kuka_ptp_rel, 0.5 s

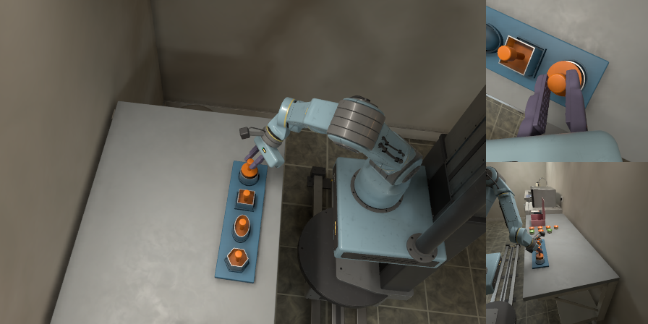R joints -43 35 -67 142 85 68 26, 468 5 110, 53 32 -78, 53 -85 2, 18. Torso joints 466. Base. Camera 498 733 1276, -1 -52 -85, -99 -8 6

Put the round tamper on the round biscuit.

PTP_REL {A1 1.09, A2 0.47, A3 0.75, A4 0.23, A5 -0.14, A6 0.68, A7 -1.26}
GRIP(8.9)
